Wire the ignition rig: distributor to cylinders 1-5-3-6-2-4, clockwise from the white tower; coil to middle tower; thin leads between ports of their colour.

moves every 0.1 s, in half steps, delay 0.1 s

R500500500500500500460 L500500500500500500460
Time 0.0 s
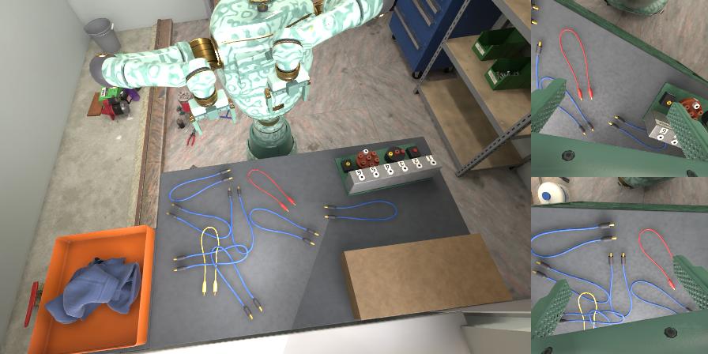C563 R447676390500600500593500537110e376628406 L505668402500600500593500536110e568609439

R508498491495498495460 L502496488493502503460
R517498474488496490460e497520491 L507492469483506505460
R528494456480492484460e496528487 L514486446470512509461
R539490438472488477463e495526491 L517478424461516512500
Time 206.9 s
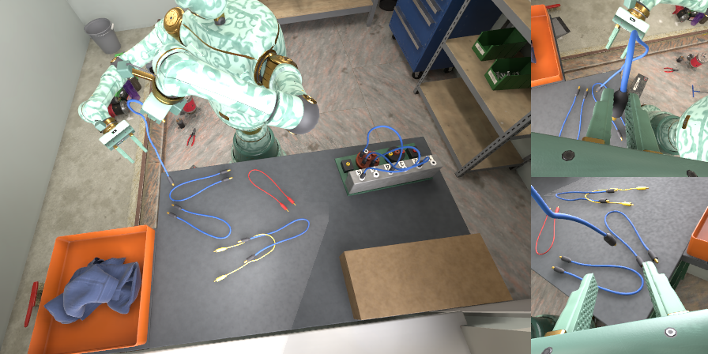C563 R369700378564553444434500425050e335687480 L420626363440577522535500594014e512626356

hold
hold
hold
hold
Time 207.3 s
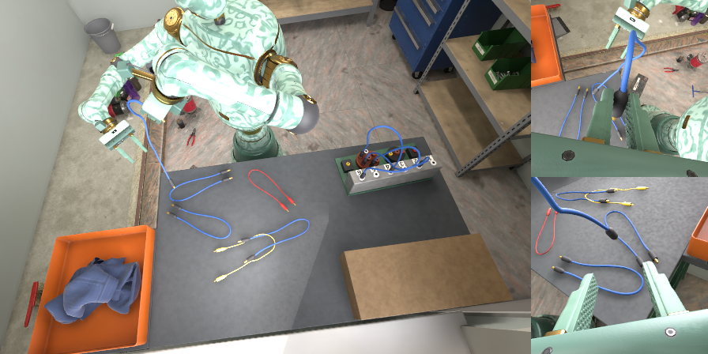C563 R369700378564553444434500425050e335687480 L420626363440577522535500594014e512626356

hold
hold
hold
hold
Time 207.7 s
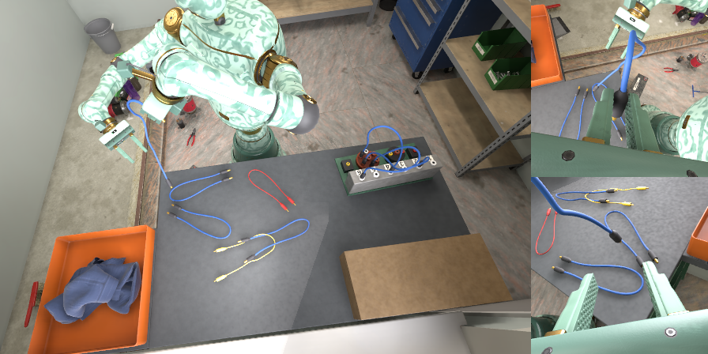C563 R369700378564553444434500425050e335687480 L420626363440577522535500594014e512626356

hold
hold
hold
hold
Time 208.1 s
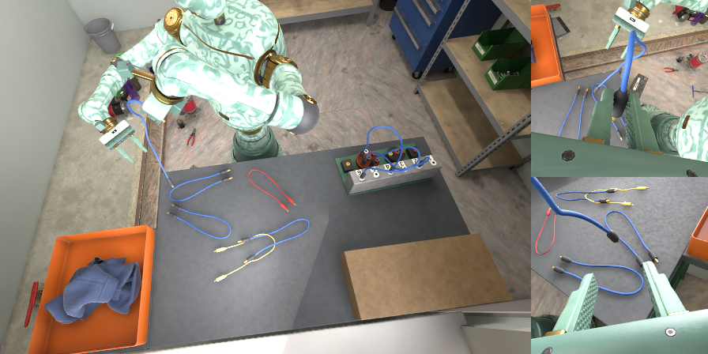C563 R369700378564553444434500425050e335687480 L420626363440577522535500594014e512626356

R513508494495500495492
R527520484492500488500
R541532477487500483500
R550540470483500481500
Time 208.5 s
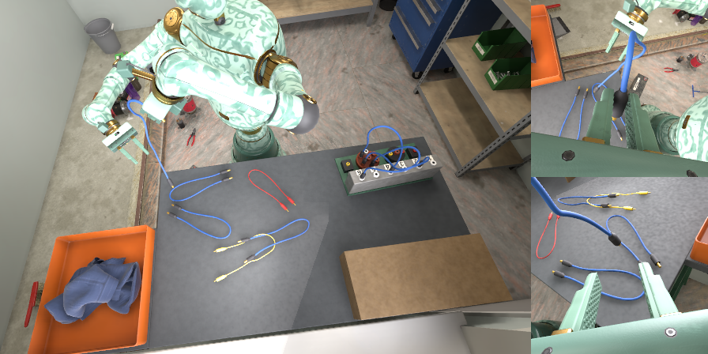C563 R372703376566549443434500425042e336690480 L420626364440577522535500594014e512626356

R557544465483500481500
R561544464483502481500
R555540465486502485500
R544532469490500490500
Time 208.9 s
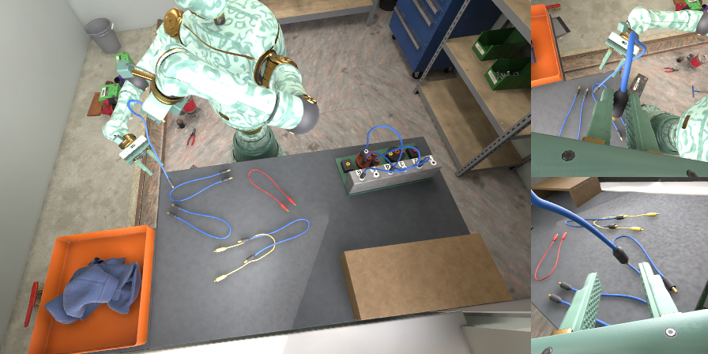C563 R386713368572529437434501425042e348705474 L420626363440577522535500594014e512626356

R532520477
R523512486498500498500
R511506494
R502502498
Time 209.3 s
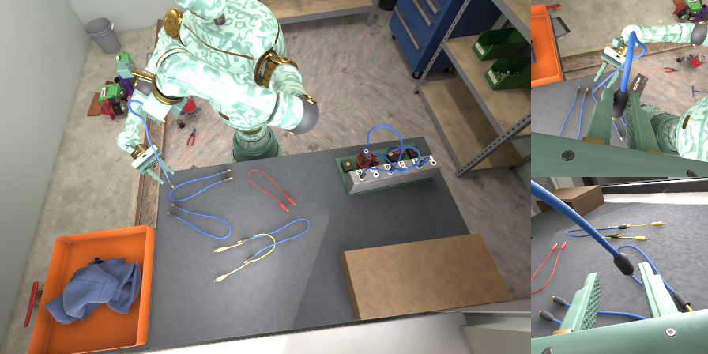C563 R392717363573524436434500424042e352708471 L420626363440577522535500594014e512626356

hold
hold
R505498493
R511496482502500502500
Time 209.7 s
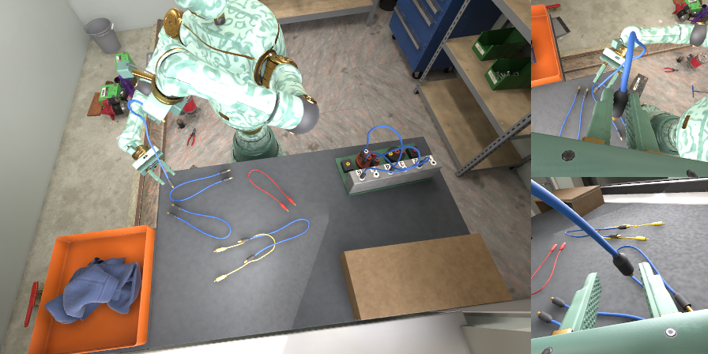C563 R392718363573524436434500425042e352708471 L420626364440577522535500594014e512626356

R516498478
R516504480
R512502488
R507500493
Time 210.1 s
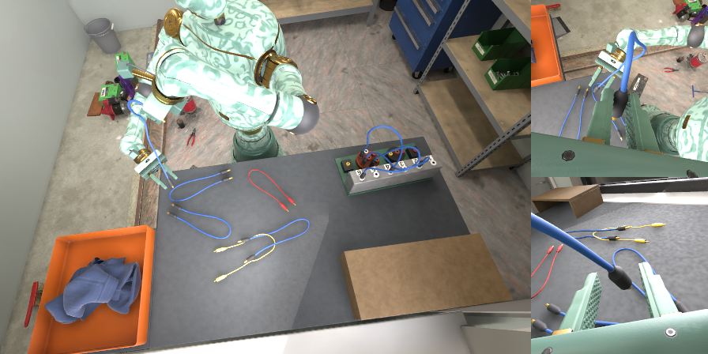C563 R395718358573525437435500424042e354707466 L420626363440577522535500594014e512626356

hold
R502500500
hold
hold
R500498500500500502460
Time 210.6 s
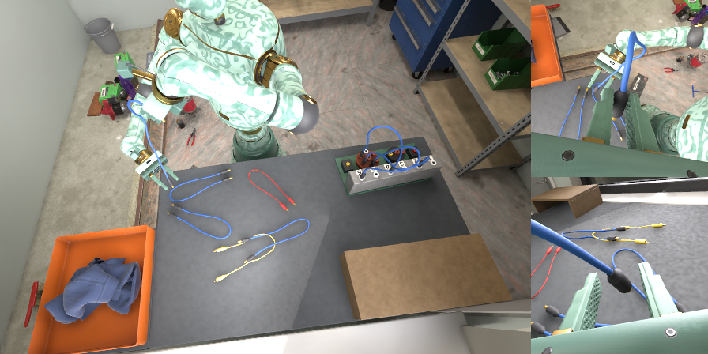C563 R396718357573525437434500425042e355707465 L420626363440577522535500594014e512626356

R500498500500500502460
R500498502500500500460
R500500502500500498485
R500496500 L500502502
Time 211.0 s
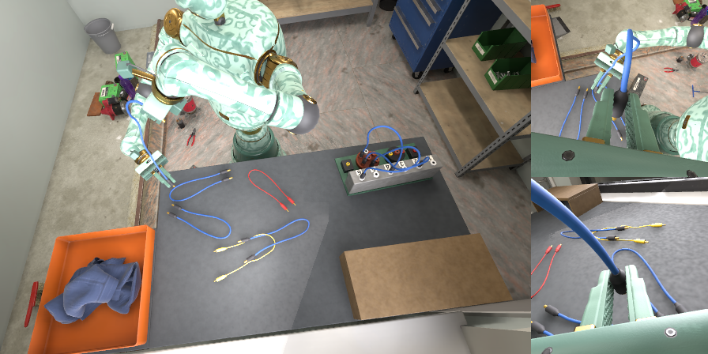C563 R396718357573526437434500425015e355707465 L420626363440577522535500594014e512626356

R500478500500502500500 L500518500
R496456499502502502500 L498538498
R486434498507508509500 L495556493502494502500
R476418496514514515500 L490572486501488504500
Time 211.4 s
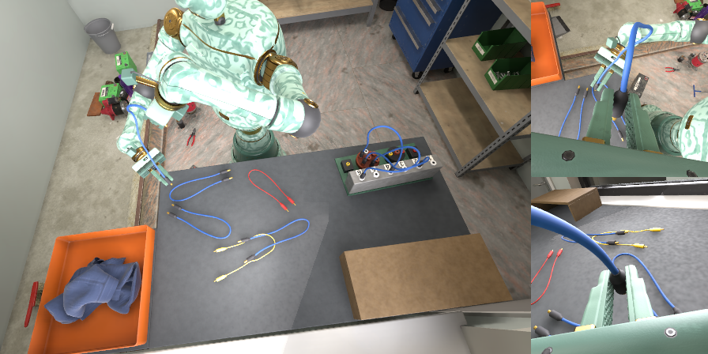C563 R395711357572528436433500426015e353705465 L419632363440577522534500594014e513629355

R466410496519520520500 L484580477501482506500
R456406496525526523500e456406486 L477582468503478507500
R446408497528532523500 L471580456503474509500
R438414497533536522500 L465576447501470508500
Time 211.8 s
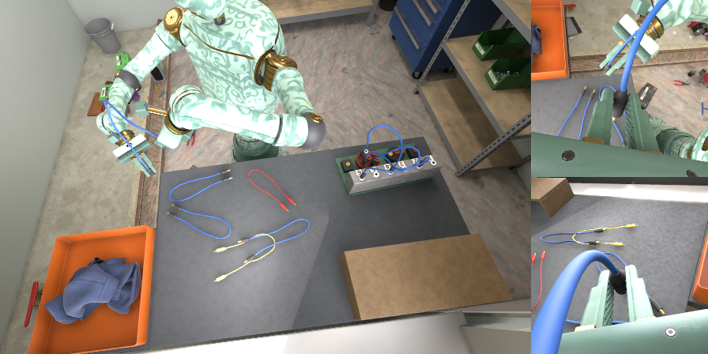C563 R387692356554548431421500438015e343688464 L415649357434573514520499598014e517639352

R433424499533540520500 L458568440499468508500
R431432502532542516500 L448560434499466508500
R432444504531544511500e502446490 L440548427499464508500e461510491
R436454507527544509500e509424481 L433536419499462506500
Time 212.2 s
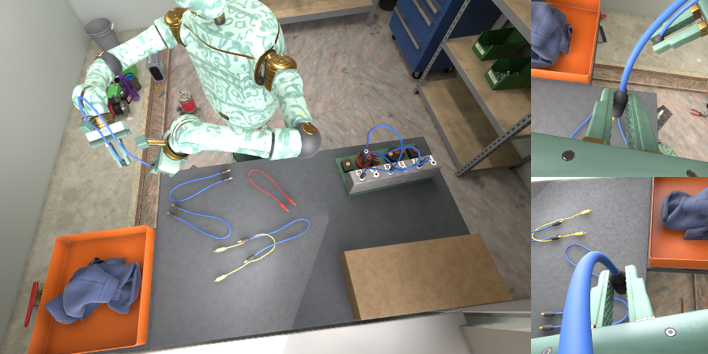C563 R372676356525570434406500465015e339665459 L404664343428569498496499600014e515646350

R442468506523544506500e507418493 L427524416497462504500
R448476509515542505500 L427514420497464504500
R462490508510534502500 L432510433497468504500
R473492503504526501500 L442502447498476502500
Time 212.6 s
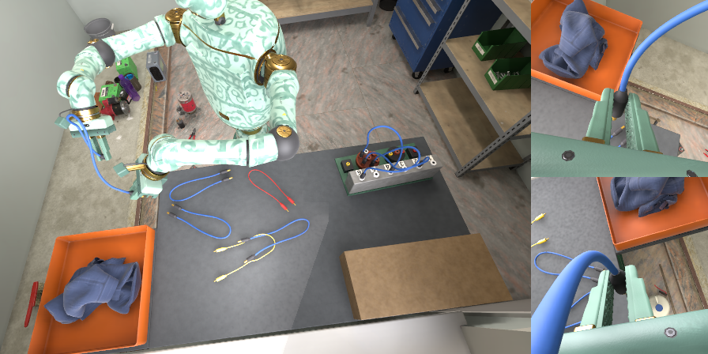C563 R360670358502581441400500496015e340651457 L388670326429567478470499595014e500646349

R481496503502520500500 L458498462498482500500
R489498504502514500500 L472496475498488500500
L486494487498494502500
hold
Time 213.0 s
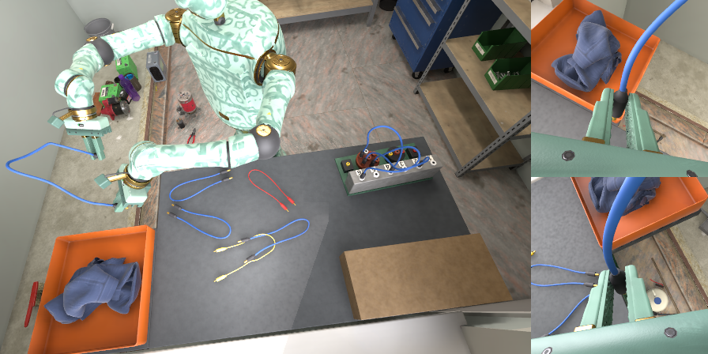C563 R356670358494582443400500510015e341648457 L380670318432567470459500591014e488645350

R502498500 L502498500500498500500
hold
L500498502
hold
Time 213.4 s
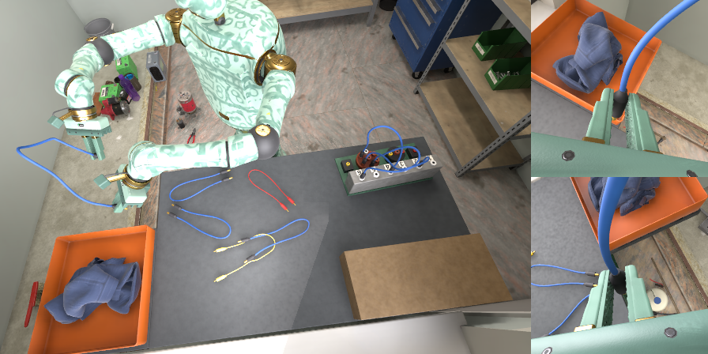C563 R356669358494582443400500510015e341648456 L380670318432567469458500591014e487645350

hold
hold
hold
hold
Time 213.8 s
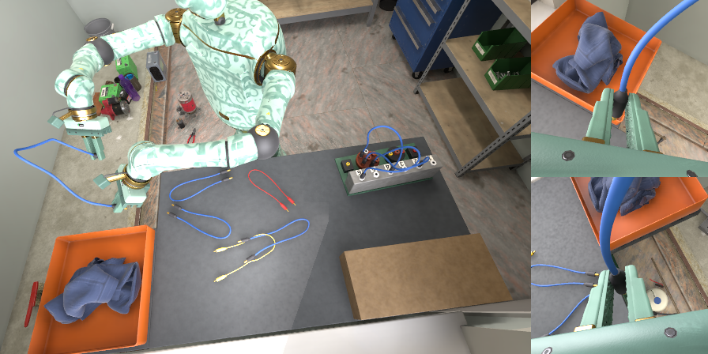C563 R356670358494582443400500510015e341648456 L379670318432567469458500591014e487645350

hold
hold
B499501501
B497502502
B494505504
